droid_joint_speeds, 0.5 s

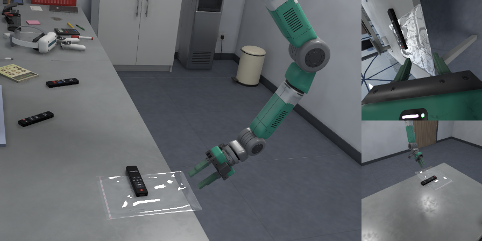R joints 10 -52 3 76 -22 29 -76, 22 5 794, 79 -1 -62, -62 1 -79, 56. Torso joints 437. Base. Camera 580 1089 1612, -35 -82 -45, -93 33 14

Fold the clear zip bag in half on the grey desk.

[-0.02, 0.75, 0.15, -1.52, 0.11, 1.28, -0.31, 0.49, 0.000, 0.000, 0.000, 0.000]
